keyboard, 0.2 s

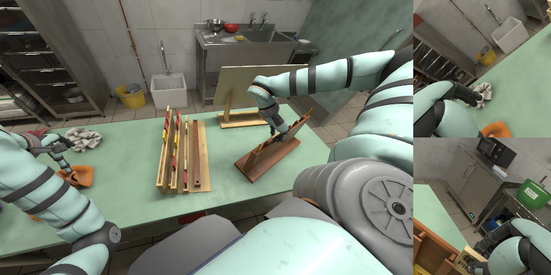R 287 403 349, 20 97 12, 57 -1 -82, 3, tips 13 31 104, 20 46 106, 5 47 105. L -390 365 216, 0 100 0, 48 0 -88, 81, tips 13 10 103, 18 -89 104, 3 -90 105. Base. Head -29 46. Camera 604, 3 77 64, 100 -4 0

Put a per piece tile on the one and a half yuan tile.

R> a1 f8 x3
